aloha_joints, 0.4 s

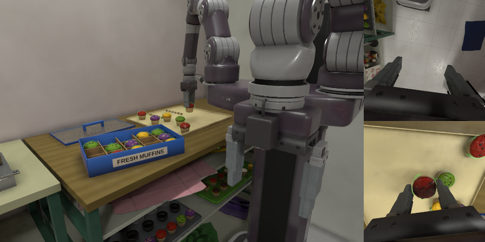R joints 119 28 25 105 0 21 -44, -111 -501 111, 0 0 -100, 97 26 0, 52. L joints -2 32 11 101 0 36 2, 465 175 173, 0 0 -100, 0 100 0, 94. Torso joints 745. Base. Camera 747 283 358, -68 -67 -28, -70 72 -2
[-0.033, 0.560, 0.194, 1.758, -0.002, 0.631, 0.035, 1.00, 2.074, 0.493, 0.443, 1.832, -0.001, 0.372, -0.764, 0.55, 0.745, 0.000, 0.000, 0.000]

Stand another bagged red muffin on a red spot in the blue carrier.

[-0.033, 0.560, 0.194, 1.758, -0.002, 0.631, 0.034, 1.00, 1.826, 0.300, 0.513, 2.065, 0.014, 0.268, -0.599, 0.52, 0.745, 0.000, 0.000, 0.000]
